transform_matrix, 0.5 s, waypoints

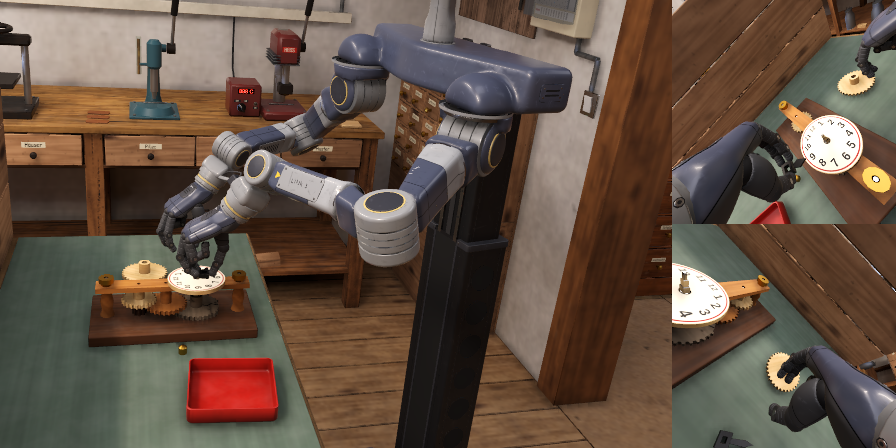R 458 -269 95, 0 0 -100, 100 3 0, 37, tips 15 21 125, 24 73 125, 7 73 125, -10 40 64, -22 39 58. L 497 5 165, 0 0 -100, -89 45 0, 15, tips 15 -31 124, 23 -60 125, 6 -60 125, -10 -41 57, -22 -41 51. Base. Camera 870 1187 777, -44 -81 -38, -89 45 9
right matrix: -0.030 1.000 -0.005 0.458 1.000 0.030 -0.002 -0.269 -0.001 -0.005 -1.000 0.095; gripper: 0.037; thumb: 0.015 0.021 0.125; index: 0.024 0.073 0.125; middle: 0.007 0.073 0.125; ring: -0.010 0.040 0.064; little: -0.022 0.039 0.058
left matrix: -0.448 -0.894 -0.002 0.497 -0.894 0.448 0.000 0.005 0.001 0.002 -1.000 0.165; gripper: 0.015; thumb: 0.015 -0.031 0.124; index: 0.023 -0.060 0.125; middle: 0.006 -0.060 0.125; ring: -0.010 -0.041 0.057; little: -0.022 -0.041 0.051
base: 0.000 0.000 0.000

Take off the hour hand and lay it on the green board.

right matrix: 0.179 0.984 0.002 0.541 0.984 -0.179 -0.003 -0.300 -0.003 0.002 -1.000 0.136; gripper: 0.038; thumb: 0.015 0.020 0.125; ring: -0.010 0.040 0.065; little: -0.021 0.039 0.059
left matrix: -0.650 -0.760 -0.002 0.502 -0.760 0.650 0.000 0.071 0.002 0.002 -1.000 0.086; gripper: 0.001; thumb: 0.015 -0.042 0.121; index: 0.023 -0.055 0.123; middle: 0.005 -0.055 0.123; little: -0.021 -0.041 0.051
